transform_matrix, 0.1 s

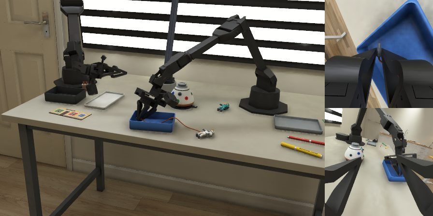R 300 -106 153, 1 100 -4, 95 1 32, 66. L 453 38 30, 37 -35 -86, -77 40 -50, 8. Camera 1594 471 542, -89 -27 -36, -30 95 3
right matrix: -0.317 0.948 0.008 0.300 0.040 0.005 0.999 -0.106 0.948 0.317 -0.040 0.153; gripper: 0.066
left matrix: -0.521 -0.769 0.371 0.453 -0.845 0.404 -0.349 0.038 0.118 -0.496 -0.860 0.030; gripper: 0.008

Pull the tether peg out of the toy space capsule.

right matrix: -0.316 0.949 0.008 0.300 0.038 0.005 0.999 -0.106 0.948 0.316 -0.038 0.153
left matrix: -0.523 -0.766 0.373 0.454 -0.844 0.403 -0.354 0.037 0.121 -0.500 -0.858 0.023; gripper: 0.023
